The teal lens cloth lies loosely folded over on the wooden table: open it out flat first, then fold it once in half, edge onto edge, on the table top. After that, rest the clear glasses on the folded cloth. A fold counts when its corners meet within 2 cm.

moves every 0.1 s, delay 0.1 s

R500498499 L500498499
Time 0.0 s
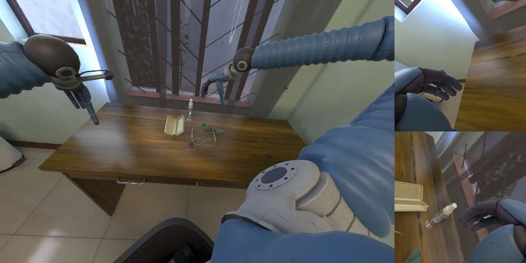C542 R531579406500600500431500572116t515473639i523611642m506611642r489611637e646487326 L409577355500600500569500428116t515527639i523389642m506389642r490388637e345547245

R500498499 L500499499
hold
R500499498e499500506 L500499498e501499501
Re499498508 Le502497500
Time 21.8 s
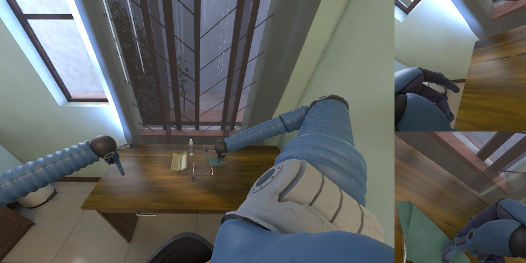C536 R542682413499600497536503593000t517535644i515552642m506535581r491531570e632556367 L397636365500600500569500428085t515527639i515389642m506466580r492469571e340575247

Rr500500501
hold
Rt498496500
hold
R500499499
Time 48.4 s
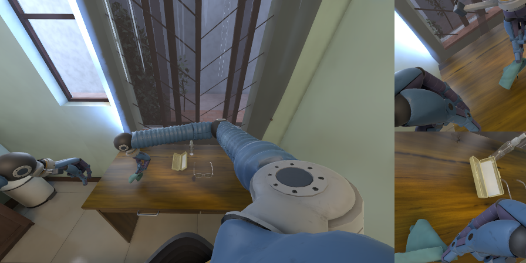C536 R420655370473592473571538559000t516533644i515547643m507537568r491535558e537598395 L375631340520598497505496400005t517472644i515439642m506465582r492468571e326569201

R525512500499502499500
R523515499499502499500
R521516499499502499500
R520516499499502499500
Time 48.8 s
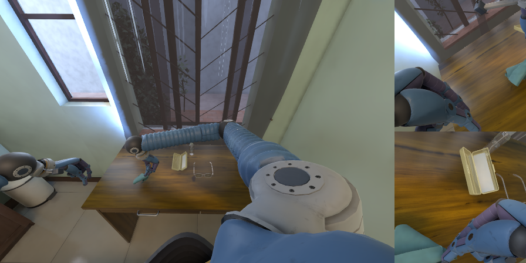C536 R431662370473592472573539556000t516533644i515547643m507537568r491535558e547600395 L375631340520598497505496400005t517472644i515439642m506465582r492468571e326569201

R520516500500502500500
R519516500500502500500
R519517499499502499500
R518516499499502499500
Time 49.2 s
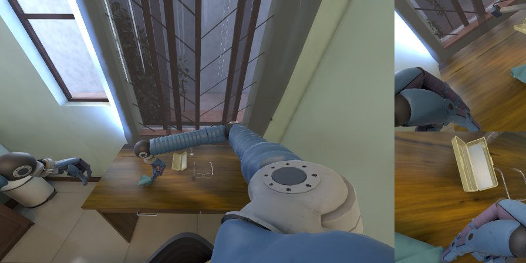C536 R439669370472592472575539553000t516533644i515547643m507537568r491535558e555602393 L375631340520598497505496400005t517472644i515439642m506465582r492468571e326569201

R518515499500503499500
R519514499500503499500e513501498
R519514499e514500498
R520512500499501500500e516500497
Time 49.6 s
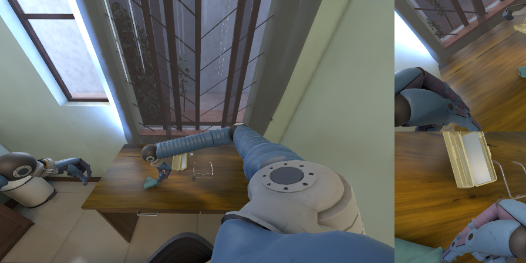C536 R447677370473592473578538550000t516533644i515547643m507537568r491535558e562603392 L375631340520598497505496400005t517472644i515439642m506465582r492468571e326569201

R520509499499501500500e516499497
R521507499500501499500e516500497
R521506499500501499500e518504495
R519505499500501500500e517504495
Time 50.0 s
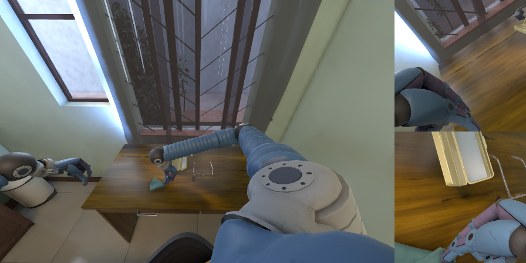C536 R455682370473592472579538549000t516533644i515547643m507537568r491535558e570603391 L375631340520598497505496400005t517472644i515439642m506465582r492468571e326569201

R516504500500501500500
R510502499
hold
hold
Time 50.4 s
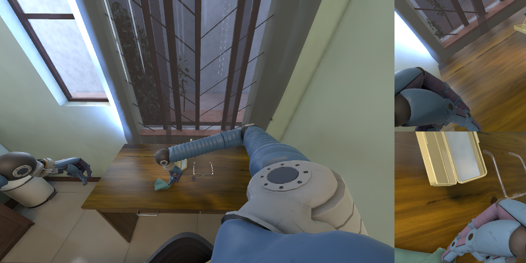C536 R462684370472592472579538547000t516533644i515547643m507537567r491535558e576603389 L375630340520598497505496400005t517472644i515439642m506465582r492468571e326569201

hold
hold
hold
hold
hold
hold
Lt499505499
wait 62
R496491499501497501500 L500499501
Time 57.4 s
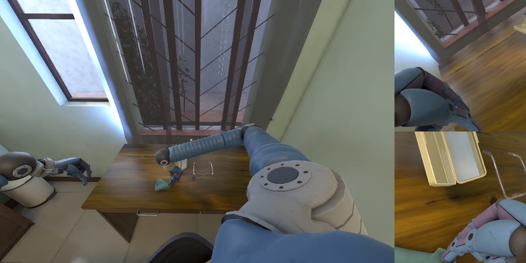C536 R462684370473592472579538547000t516533644i515547643m507537567r491535558e576603389 L375630340520598497505495400006t517473644i515439642m506465582r492468571e326569201

R493484500502494502500 L499499503
R490477501503491503500 L498498504
R488474501503489503500 L498498503
R487471501503488503500 L499498503500500500500
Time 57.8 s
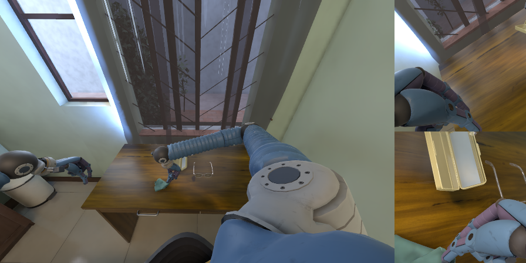C536 R459677371473592472573539556000t516533644i515547643m507537567r491535558e575601390 L375631342520598497505495400006t517473644i515439642m506465582r492468571e326569203

R486471502504488503500 L499498503
R488474504504487503500 L498498504
R489476504503486503500 L498499504
R491479504503485502500e495488505 L499499503
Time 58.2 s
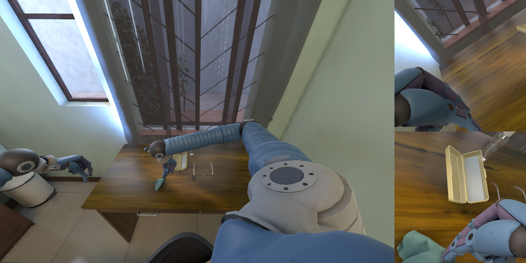C536 R453666372474592472559538571000t516533644i515547643m507537567r491535558e573597392 L374630344520598496505495400006t517473644i515439642m506465582r492468571e327570204

R491480505503484501500 L500499503
R491481505503483501500 L500498504
R491482505503482501500 L500499504
R491482505504482501500 L500499504t499508499i500497500
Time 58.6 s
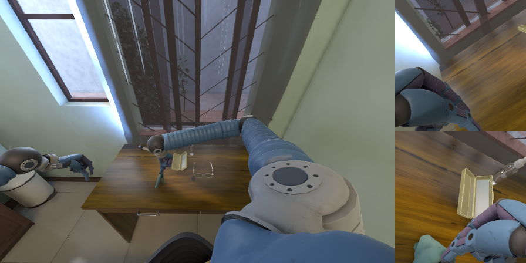C536 R450659375480593470539536585000t516533644i515547643m507537567r491535558e572592394 L374631346520598496505495400006t517473644i515439642m506465582r492468571e327570206

R491481505504483502500 L501500504500499499500t499509499i500496500
R491482505503483502500 L502501506501498497500
R491482506503482501500 L505503508502498495500t499506498
R490483506503482501500e496489504 L509505510502497493500
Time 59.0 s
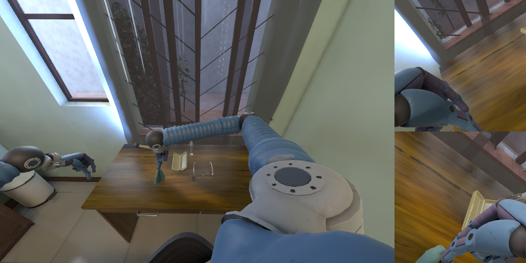C536 R446652378486594470515532594000t516533644i515547643m507537567r491535558e571588395 L374632349523597497507496400012t517478644i515436642m506465582r492468571e327571208

R491485507504483501500 L512508513503496491500
R491487508504483502500 L513510515503495490500e505516511
R492489508504483503500 L515510516503495490500e505516510
R493491508504483504500 L516509516503494489500e506519510
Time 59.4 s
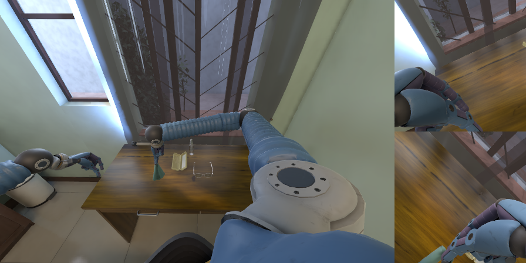C536 R442646381492596472489527596000t517533644i515547643m507537567r491535558e571584397 L380636355536593502512498401011t517476644i515435642m506465582r492468571e329577212

R494494508505484505500 L516510516504494489500e507521511
R493494508505484506500 L515511515504495489500
R493495508505484505500 L515511516503495489500
R493496509505484505500 L516511516503494489500
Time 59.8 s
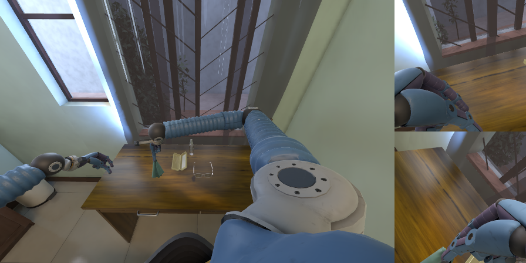C536 R439644385492597477464519592000t517533644i515547643m507537567r491535558e575582396 L388640363550586510520499402011t517476644i515435642m506465582r492468571e331584216

R493497510504484505500 L515510516504494490500
R493497510504484505500 L515510515504495490500
R493497509505484505500 L515510514503495490500t498506499
R494497508504486505500 L513508512502496491500
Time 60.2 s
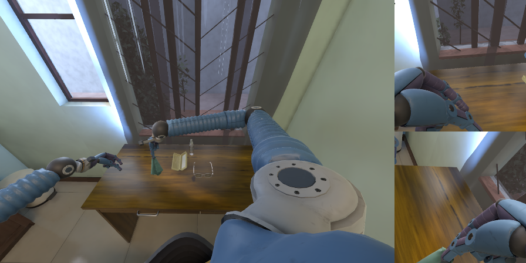C536 R436644390490598481442510581000t517533644i515547643m507537567r491535558e578581396 L395645371562577518528500404011t517476644i515435642m506465582r492468571e335594219

R496497506503489504500 L510506509502497493500
R497498504502492503500 L507504506502497495500
R498498501502495502500 L504502503
R499498500 L503500501501499499500e502501504
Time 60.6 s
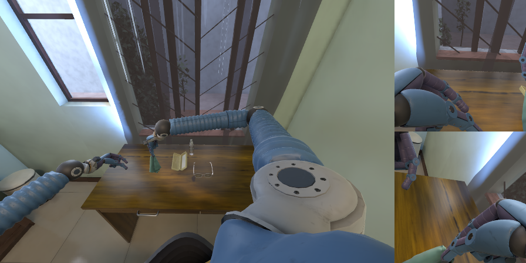C536 R434643393488598484430504572000t517533644i515547643m507537567r491535558e580580395 L399648375568570522532499405013t516478644i515435642m506466582r492468571e338600222

hold
hold
hold
hold
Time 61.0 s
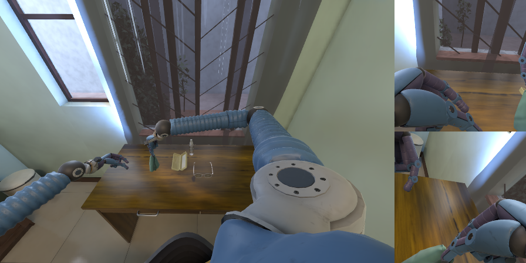C536 R434644394488598484430503571000t517533644i515547643m507537567r491535558e581580395 L400648376568570523532500405013t516478644i515435642m506466582r492468571e338601222

hold
L500498498
L499498498
hold
